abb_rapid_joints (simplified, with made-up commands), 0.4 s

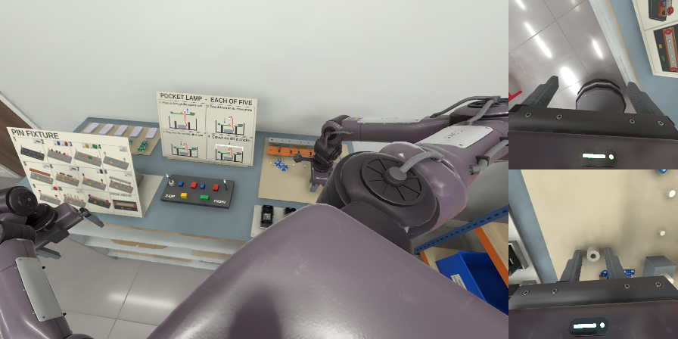R joints 91 114 -124 104 -57 -8 45, 206 -546 25, 0 0 -100, 55 -84 0, 36. L joints 39 -8 1 63 -28 -104 32, 621 128 107, 0 0 -100, 0 -100 0, 110. Torso joints 777. Base. Head -49 52. Camera 103 -60 681, 40 -47 -79, -76 -65 0
T_ROB_R: MoveAbsJ [91.1,113.6,-124.5,104.2,-57.2,-8.5,45.0], v10, fine, tool0;
T_ROB_R: g_MoveTo 35.9;
T_ROB_L: MoveAbsJ [39.2,-7.6,0.6,62.6,-28.0,-103.5,31.7], v10, fine, tool0;
T_ROB_L: g_MoveTo 110.0;
Set_torso [776.7];
Set_base [0.0,0.0,0.0];
Set_head [-49.5,51.7];

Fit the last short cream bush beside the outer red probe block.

T_ROB_R: MoveAbsJ [91.0,113.5,-124.4,104.1,-57.3,-8.3,45.0], v10, fine, tool0;
T_ROB_R: g_MoveTo 0.0;
Set_base [-0.1,0.0,0.0];
